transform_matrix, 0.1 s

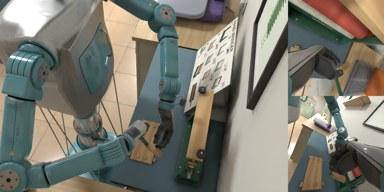R 337 -186 201, 1 32 -95, 42 86 30, 17, tips 14 31 124, 24 62 125, 6 62 126. L 407 -167 142, -23 -95 -20, -35 -11 93, 23, tips 16 -27 124, 25 -65 125, 7 -66 125. Base. Camera 506 -688 1145, -17 57 -80, 96 29 0
right matrix: -0.905 0.424 0.014 0.337 0.406 0.855 0.323 -0.186 0.125 0.298 -0.946 0.201; gripper: 0.017; thumb: 0.014 0.031 0.124; index: 0.024 0.062 0.125; middle: 0.006 0.062 0.126
left matrix: 0.910 -0.349 -0.225 0.407 -0.279 -0.112 -0.954 -0.167 0.308 0.930 -0.200 0.142; gripper: 0.023; thumb: 0.016 -0.027 0.124; index: 0.025 -0.065 0.125; middle: 0.007 -0.066 0.125
base: 0.000 0.000 0.000

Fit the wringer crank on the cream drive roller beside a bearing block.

right matrix: -0.846 0.533 0.006 0.354 0.497 0.786 0.368 -0.196 0.192 0.314 -0.930 0.193; gripper: 0.002; thumb: 0.019 0.060 0.112; index: 0.021 0.047 0.120; middle: 0.005 0.049 0.119
left matrix: 0.909 -0.348 -0.228 0.415 -0.281 -0.111 -0.953 -0.131 0.306 0.931 -0.199 0.149; gripper: 0.042; thumb: 0.016 -0.017 0.124; index: 0.025 -0.076 0.125; middle: 0.007 -0.077 0.125
